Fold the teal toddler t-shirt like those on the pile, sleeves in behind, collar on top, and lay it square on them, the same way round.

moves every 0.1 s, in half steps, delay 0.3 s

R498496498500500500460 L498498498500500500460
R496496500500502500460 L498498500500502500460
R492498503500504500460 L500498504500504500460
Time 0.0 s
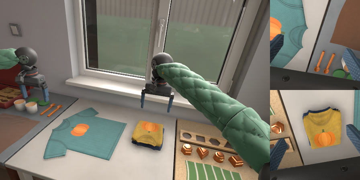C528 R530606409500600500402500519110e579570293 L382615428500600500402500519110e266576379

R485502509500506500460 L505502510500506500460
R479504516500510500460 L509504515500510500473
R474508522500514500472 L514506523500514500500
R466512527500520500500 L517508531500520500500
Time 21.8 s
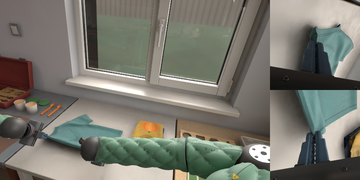C528 R477664391516576563518435574004e576578307 L392664412516576563519435574003e259606380

R497504492 L497504490
R498500496
R498498498500500500504
R500498498
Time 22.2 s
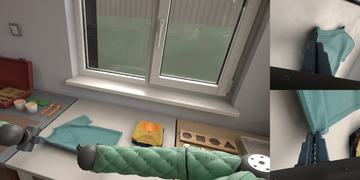C528 R477667388516574565518433572004e577584307 L391667409516574565518433572003e258608380

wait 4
L498498496
R498498496 L497498492500498500500
R498498494500498500500 L497498488
R498498494 L497498486500498500500
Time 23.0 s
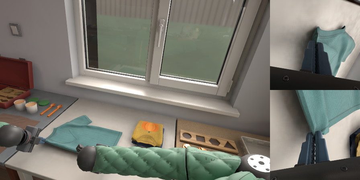C528 R477667388516575565518433572003e577584307 L391667409516575565518433572003e258608380

R498498494500496500500 L495498484500496500500e506498503
R498498494 L495498484
R499496494500496500500 L497498484498496502500
R499496494 L497498484
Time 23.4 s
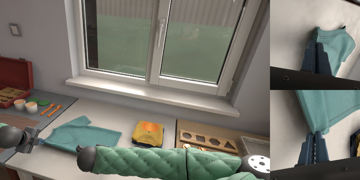C528 R476667387515575565517434573003e578584306 L391667407515575565517433573003e258608380

R499498494498498502500 L497498488
L495498492500498500500
L498498494
R498496498
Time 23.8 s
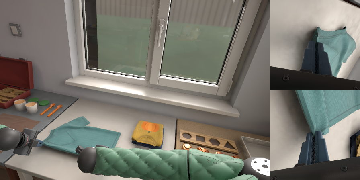C528 R476667386513575565516434573003e579584305 L390667404513575564516434574003e259608381

hold
hold
R500498498500500500520 L500496500500500500521
hold
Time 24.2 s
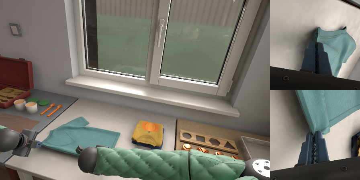C528 R476667386513576564516435574003e579584305 L390667403513576564516434574003e259608381

hold
hold
L498498498
hold
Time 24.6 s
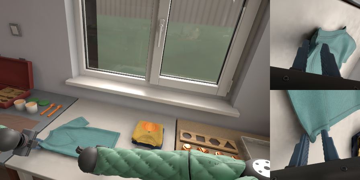C528 R476667386513576564516435574023e579584305 L390667403513576564516435574024e259608381

R498496498
R498494496498500500500 L499494494498500500500
R497490492496500500500 L499490490496500500500
R497482486492500501500 L497482486490500501500
R496476480486500501500 L495476482486500503500
R496470480482500504500e497472490 L496470480484500503500
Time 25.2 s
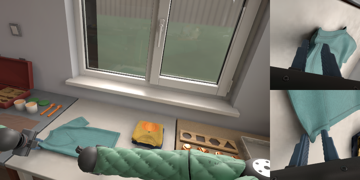C528 R476666385512577563516436575023e579584304 L390666402512577563516436575024e259607381

R494468480482500504500e495468492 L496468480482500504500
R495464484482500504500 L497466484480500504500
R497464486480500504500 L497466486480500504500
R497464488480500504500 L497464488482500504500
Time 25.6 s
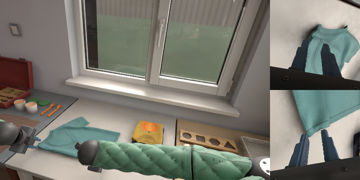C528 R475661381511583554517445582023e578578302 L389661399511583554517445582024e259603380

R497462490482500504500 L497462490482500504500e506476499
R498462494484500503500 L498462494482500504500e504476500
R500466496484500503500 L500466496484500503500e504480502
R500474498486500503500 L500474496488500503500
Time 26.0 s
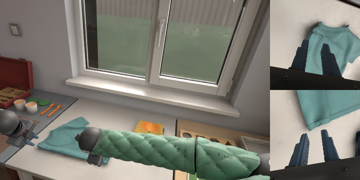C528 R475654379508590542519457588023e578573299 L388654397508590542519457588024e259597379

R498482498492500501500 L500482498492500501500
hold
hold
R500498498
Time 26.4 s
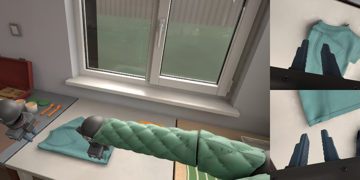C528 R475649379507594534519466592023e577570298 L388649396507594534519465592024e259594379

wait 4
R500498498
hold
hold
hold
R500498504500500500504 L502496506500500500508
R503496512498500500500 L507496513
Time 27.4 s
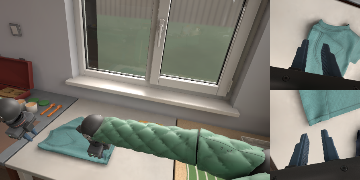C528 R475648379507594534519466592023e577570298 L388648396507594533519466592024e259594379

R504496524 L514496529498500500500
R507496536496500500500e488496523 L524496544496500502500
R510496549494500502500e484494527 L533494559494500502500
R511496561494500502500 L538494573494500501500
R514498567494498501500 L543496583492500501500
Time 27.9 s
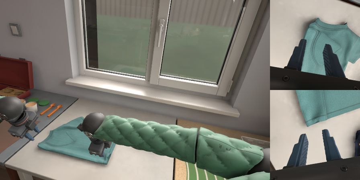C528 R475648383507594532519467592027e576570301 L391648401507594532519467592032e262594382

R514498571492498501500 L546498590492498501500e561500537
R514500571490500503500 L546500588492498501500
R514502567490500503500e474502548 L543500583492500501500
R513506561492500501500e474502546 L541504577492500501500
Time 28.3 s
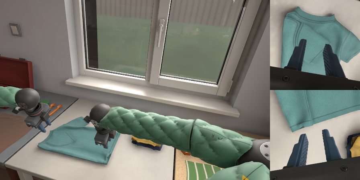C528 R478648396506596527519472594027e573570307 L399648417505596526520473594032e273593388

R511506557492500501500e474506548 L536506573492500503500
R509508553492500501500 L532508568492500503500
R508510551492500503500 L531508564492500501500
R508514547492500503500 L529512560492500501500
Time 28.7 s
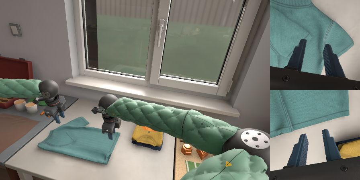C528 R482650411504598520519480596027e568570315 L409649435504598520519480596032e286594395

R508514544492500501500 L527516554492500501500
R507516540492500501500 L524518550492500501500
R505518534492500501500 L522520542492500501500e556516519
R505522530492500501500e475516540 L517522539492500503500
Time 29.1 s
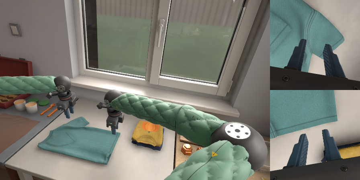C528 R484653422502599513520487597027e565572323 L416652449502599513520487597032e297597400

R504522528492498501500 L515522535492498503500
R502520522492500503500 L512522527492498501500
R501522516492500503500 L508520521494500501500
R501518510494500501500 L505516514496500500500
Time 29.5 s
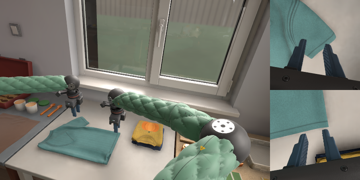C528 R486658429502600507520493598027e561574329 L420657459501600506520494598032e306599402

R501512506496500500500 L503514510496500500500
R498506502 L501508506
R498504500498500500500 L500504502
L500498500500500500500
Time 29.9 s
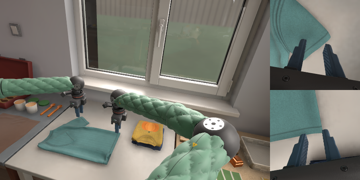C528 R486663433500600501519499598027e559577333 L423662463500600501519499598032e310602404

L498498498
hold
hold
hold
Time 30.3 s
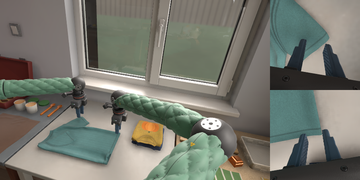C528 R486664433500600500519500598027e559578333 L423663464500600500519500598032e311603404

hold
hold
R498494498
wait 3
R496500498 L498500498
R496506498 L498504498
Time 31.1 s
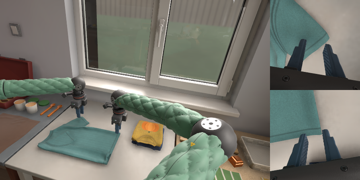C528 R486664433500600500519500598027e559578333 L423663464500600500519500598032e311603404

R496512496 L498512500
R498514494 L496516500
R498516494 L496518498
R496516494 L496518498
R496516494 L496520498
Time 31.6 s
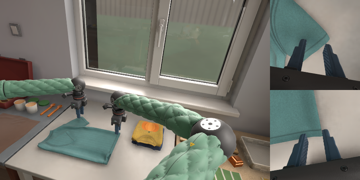C528 R486666433500600500519500598027e559579334 L423666464500600500519500598032e311604404

R496516496e489512517 L496518498
R496514496 L496514498
R496508496 L498508500
hold
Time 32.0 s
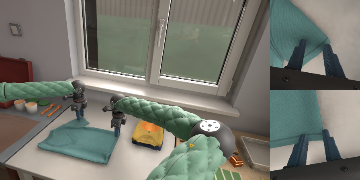C528 R486670432500600500519500598027e559581334 L422670464500600500519500598032e310607404

hold
hold
R498500498500500500497 L498498498500500500497
hold
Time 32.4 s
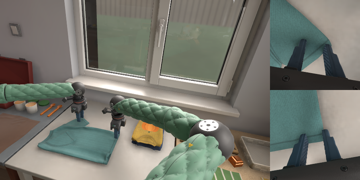C528 R485672432500600500519500598027e559581334 L422672464500600500519500598032e310608404

hold
R498498498500500500497 L498500498500500500497
hold
R498500498500500500497 L498498498500500500497
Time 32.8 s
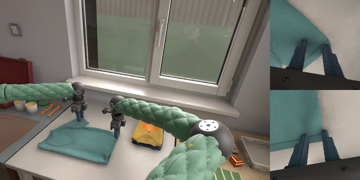C528 R485672432500600500519500598025e559581334 L422672464500600500519500598030e310608404

hold
R500498498502500500497 L498500498500500500497
hold
R498500500500500500497 L500498498500500498497
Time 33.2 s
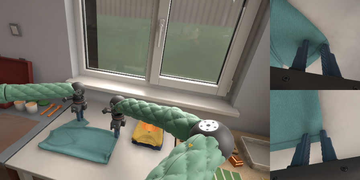C528 R485672432500600500519501598019e559581334 L422672464500600500519500598024e310608404

R498500500
R498500500500500498497 L498500498500500500497
hold
R498500498500500500497 L498498498500500500497
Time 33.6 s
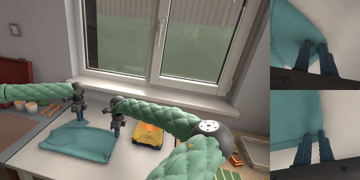C528 R485672432500600500519500598014e559581334 L422672464500600500519500598018e310608404

hold
R500500498500500500497 L498500500500500500497
hold
L498498498500500500497
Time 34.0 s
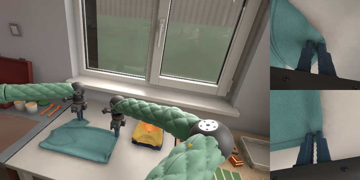C528 R485672432500600500519500598000e558581335 L422672464500600500519500598009e310608404

hold
hold
hold
hold
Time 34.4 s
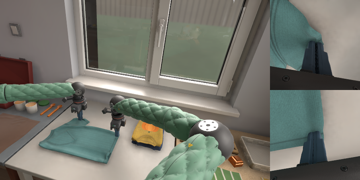C528 R485672432500600500519500598000e559581335 L422672464500600500519500598003e310608404

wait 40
R498494498500500500538
R498486500
R500480500
R500476500
R498476500
R498480502
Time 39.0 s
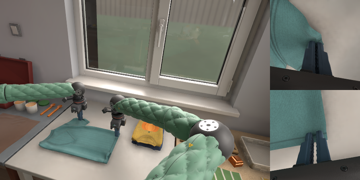C528 R485669432500600500519500598037e559580334 L422672464500600500519500598003e310608404

R498488500
hold
hold
hold
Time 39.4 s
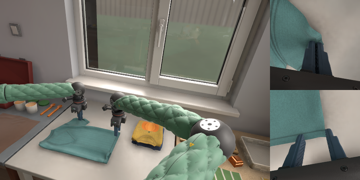C528 R485667433500600500519500598038e559579334 L422672464500600500519500598003e310608404

R498500500500500500504
R498504500
R498510502498500500500
R498514502
R498516502498500500500
R498514502496500500500
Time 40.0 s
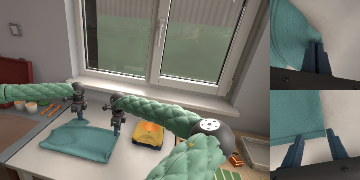C528 R485668433500600499519501598042e558580334 L422672464500600500519500598003e310608404

R498510502e484510521
R498506502 Le516504505
hold
hold
